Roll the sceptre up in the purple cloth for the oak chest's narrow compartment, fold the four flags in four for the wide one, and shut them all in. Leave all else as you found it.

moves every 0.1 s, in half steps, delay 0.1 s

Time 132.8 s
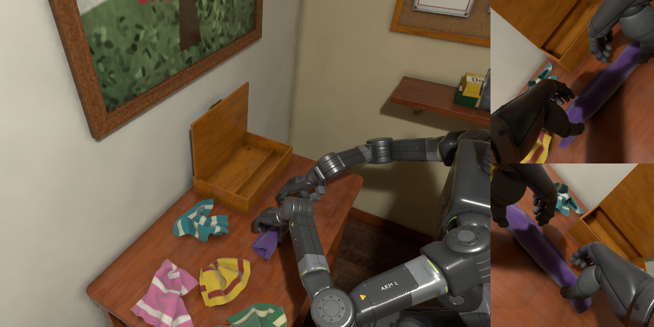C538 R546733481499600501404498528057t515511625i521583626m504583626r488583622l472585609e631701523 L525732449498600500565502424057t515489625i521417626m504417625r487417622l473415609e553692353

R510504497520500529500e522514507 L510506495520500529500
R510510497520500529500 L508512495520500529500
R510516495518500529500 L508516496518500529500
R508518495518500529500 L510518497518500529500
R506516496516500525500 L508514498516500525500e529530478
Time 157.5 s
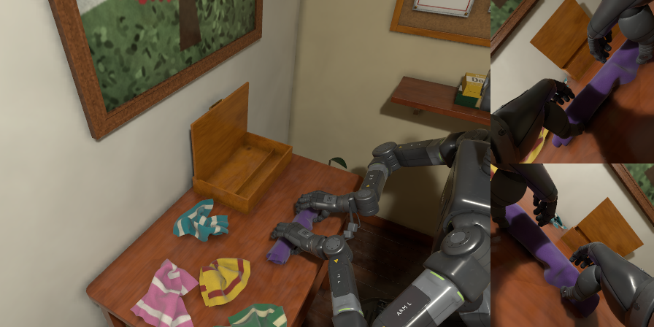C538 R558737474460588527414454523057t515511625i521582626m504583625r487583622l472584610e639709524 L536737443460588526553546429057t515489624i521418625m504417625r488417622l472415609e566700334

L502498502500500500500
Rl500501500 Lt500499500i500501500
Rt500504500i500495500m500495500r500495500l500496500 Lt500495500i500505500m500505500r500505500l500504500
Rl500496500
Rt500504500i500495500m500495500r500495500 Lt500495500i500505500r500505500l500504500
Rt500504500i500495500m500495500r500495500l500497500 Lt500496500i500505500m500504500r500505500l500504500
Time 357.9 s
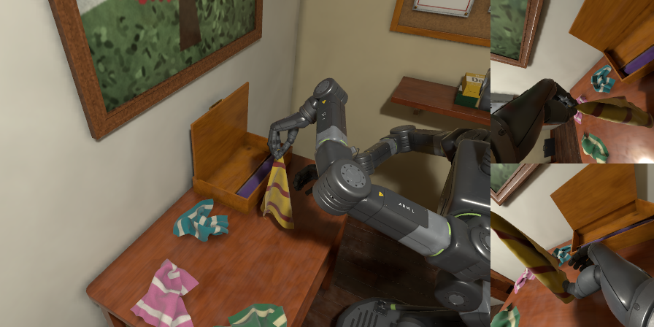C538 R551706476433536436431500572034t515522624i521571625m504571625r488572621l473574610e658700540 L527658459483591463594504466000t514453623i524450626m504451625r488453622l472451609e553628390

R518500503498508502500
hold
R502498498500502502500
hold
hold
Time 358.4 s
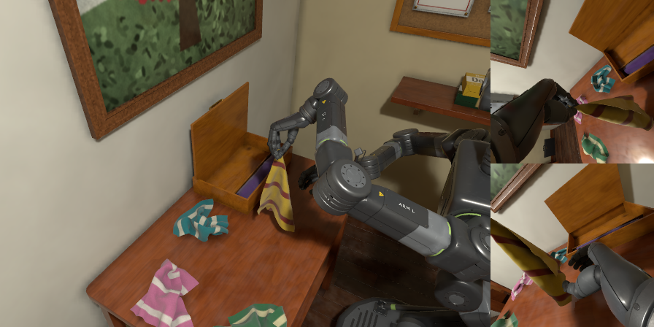C538 R554706477428534440436500577034t515522624i521571625m504571625r488572621l473574610e661703539 L527658459483591463594504466000t514453623i524450626m504451625r488453622l472451609e553628390

hold
hold
hold
hold
hold
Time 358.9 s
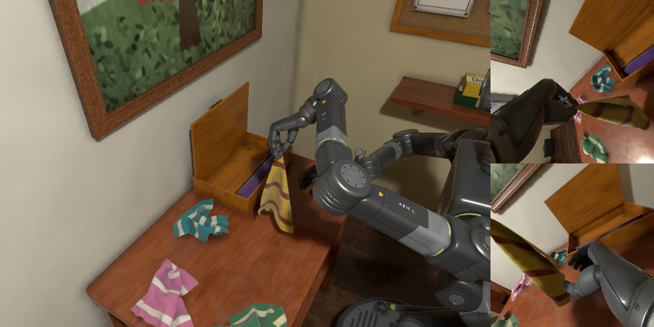C538 R554706477428534440436500577034t515522624i521571625m504571625r488572621l473574610e661703539 L527658459483591463594504466000t514453623i524450626m504451625r488453622l472451609e553628390

R502498498
hold
hold
hold
hold
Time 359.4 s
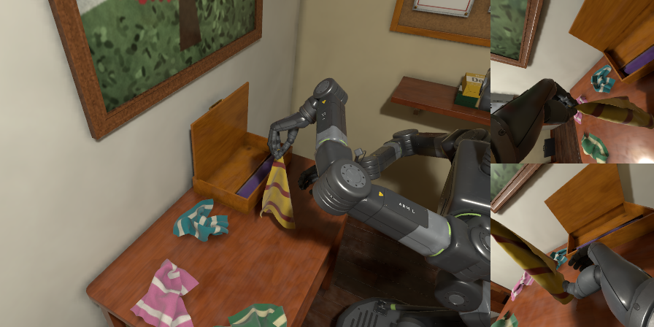C538 R554706477428534440436500577034t515522624i521571625m504571625r488572621l473574610e661703539 L526658459483591463594504466000t514453623i524450626m504451625r488453622l472451609e553628390

hold
hold
hold
hold
hold
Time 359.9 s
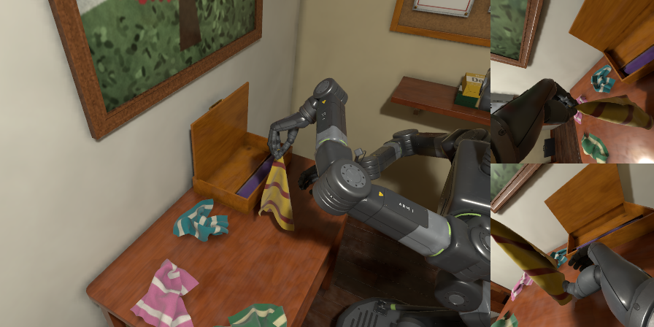C538 R554706477428534440436500577034t515522624i521571625m504571625r488572621l473574610e662703539 L526658459483591463594504466000t514453623i524450626m504451625r488453622l472451609e553628390

hold
hold
hold
hold
hold
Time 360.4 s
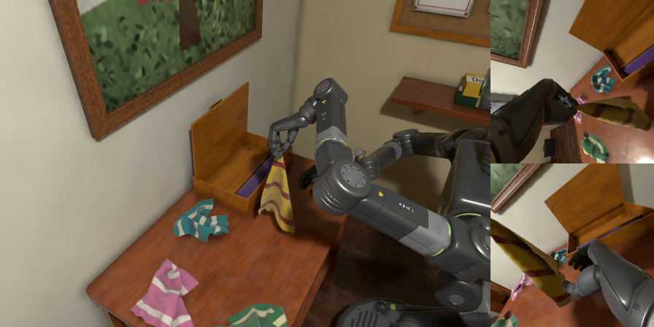C538 R554706477428534440436500577034t515522624i521571625m504571625r488572621l473574610e662703539 L526658459483591463594504466000t514453623i524450626m504451625r488453622l472451609e553628390

hold
hold
hold
hold
hold
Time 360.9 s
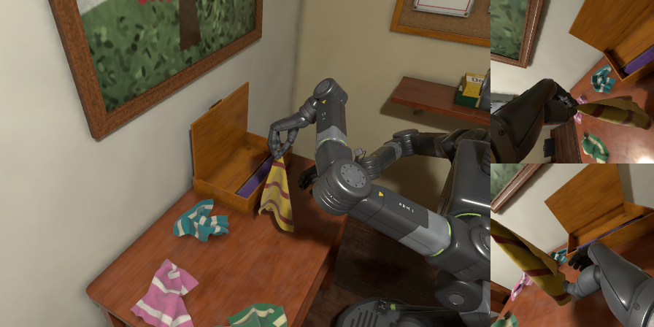C538 R554706477428534440436500577034t515522624i521571625m504571625r488572621l473574610e662703539 L526658459483591463594504466000t514453623i524450626m504451625r488453622l472451609e553628390

hold
hold
hold
hold
hold
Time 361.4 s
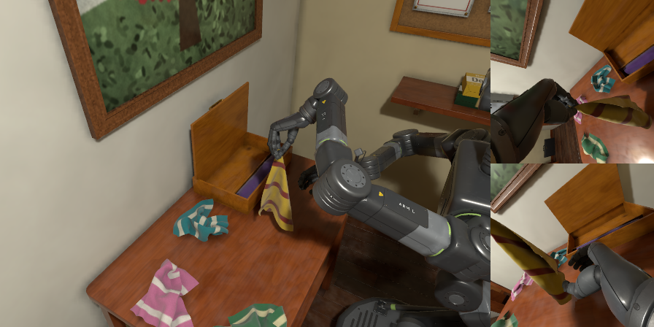C538 R554706477428534440436500577034t515522624i521571625m504571625r488572621l473574610e661703539 L526658459483591463594504466000t514453623i524450626m504451625r488453622l472451609e553628390

hold
hold
hold
hold
hold
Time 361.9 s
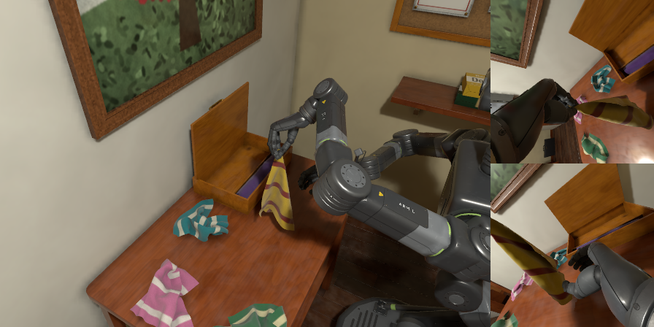C538 R554706477428534440436500577034t515522624i521571625m504571625r488572621l473574610e661703539 L526658459483591463594504466000t514453623i524450626m504451625r488453622l472451609e553628390

hold
hold
hold
hold
hold
hold
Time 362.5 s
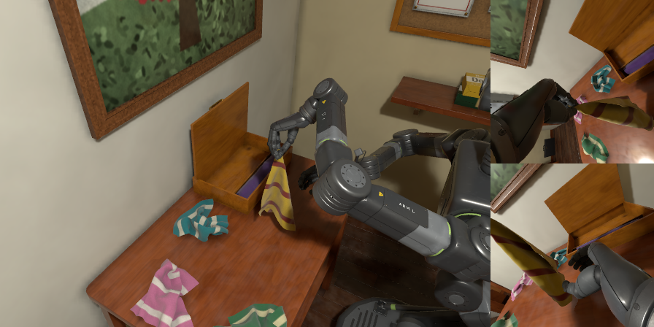C538 R554706477428534440436500577034t515522624i521571625m504571625r488572621l473574610e661703539 L526658459483591463594504466000t514453623i524450626m504451625r488453622l472451609e553628390

hold
hold
hold
hold
hold
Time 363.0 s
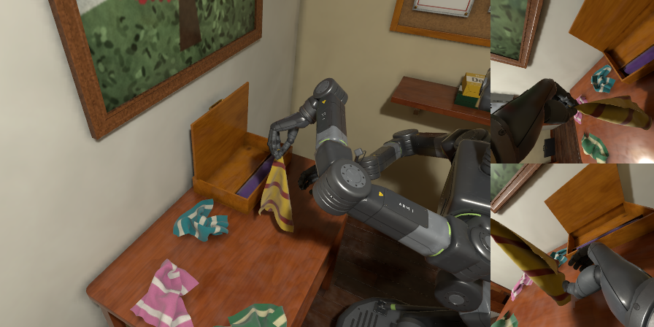C538 R554706477428534440436500577034t515522624i521571625m504571625r488572621l473574610e661703539 L526658459483591463594504466000t514453623i524450626m504451625r488453622l472451609e553628390

hold
hold
R498498494500504500500e490500497
R495500492500510500500
R491500487500516502500
R487502483498520502500
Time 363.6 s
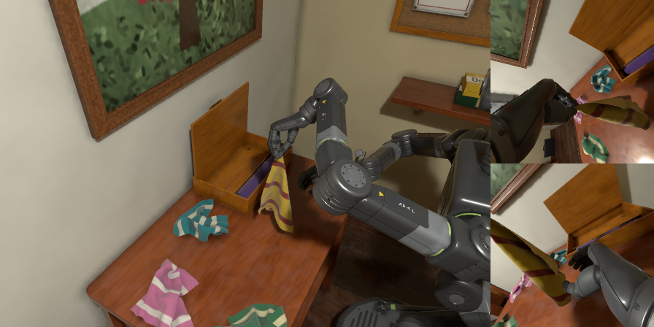C538 R554706476426534442438500579034t515522624i521571625m504571625r488572621l473574610e660704538 L527658459483591463594504466000t514453623i524450626m504451625r488453622l472451609e553628390

R487500481498520502500
R487500481500522502500
R487502483500522502500
R485502483500522502500e463524458
R485502483500520502500e463520458
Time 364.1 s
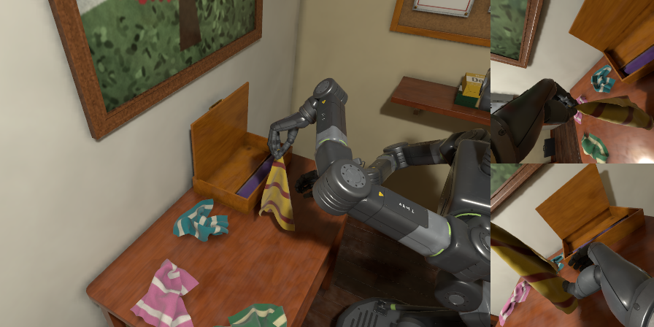C538 R550707473416532457454500589034t515522624i521571625m504571625r488572621l473574610e651713528 L526658459483591463594504466000t514453623i524450626m504451625r488453622l472451609e553628390

R485500481500522502500e463522456
R487502483498522502500e465522454
R485502485498520504500
R481502487500516502500
R477502489500512502500
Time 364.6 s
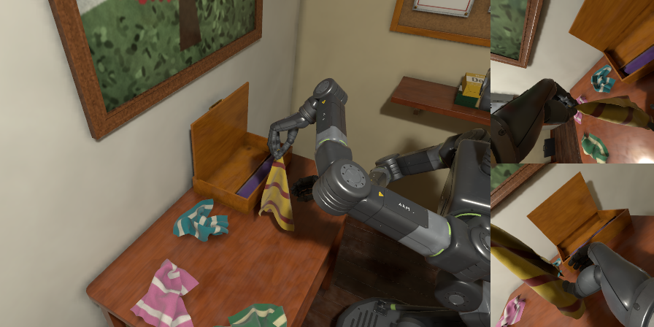C538 R545708470408530473472500596034t515522624i521571625m504571625r488572621l473574610e642718516 L526658459483591463594504466000t514453623i524450626m504451625r488453622l472451609e553628390

R471504490500510502500
R470506494500508502500
R468506496500506502500
R470504496500504502500
R476502497500504502500e481494487
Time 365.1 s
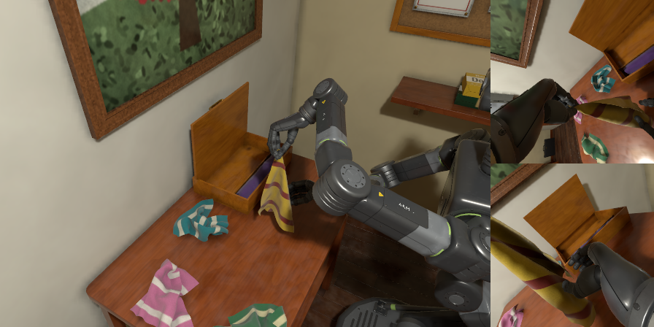C538 R537710468406528482481500598034t515522624i521571625m504571625r488572621l473574610e636719508 L526658459483591463594504466000t514453623i524450626m504451625r488453622l472451609e553628390

R484502497
R494500498500502500500
hold
R502498500
hold
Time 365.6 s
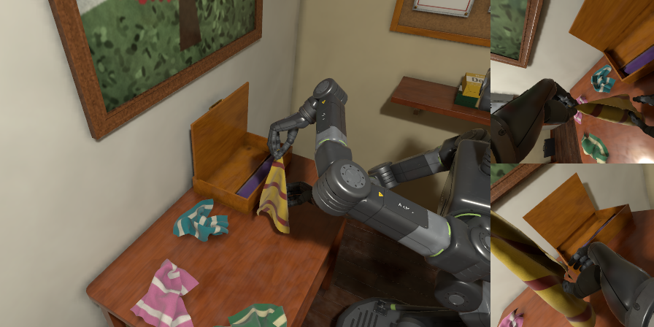C538 R533711467405528484483500599034t515522624i521571625m504571625r488572621l473574610e633719506 L526658459483591463594504466000t514453623i524450626m504451625r488453622l472451609e553628390

hold
hold
hold
hold
hold
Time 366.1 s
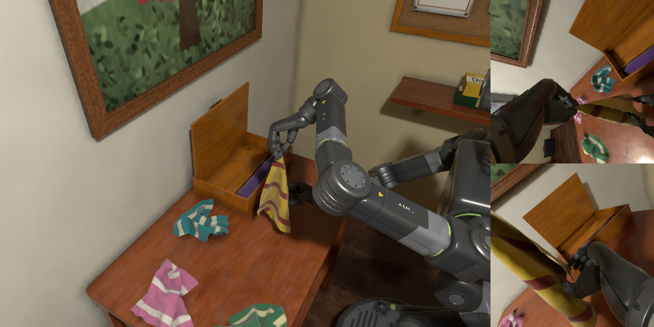C538 R533711467405528484483500599034t515522624i521571625m504571625r488572621l473574610e633719506 L526658459483591463594504466000t514453623i524450626m504451625r488453622l472451609e553628390

hold
hold
hold
hold
hold
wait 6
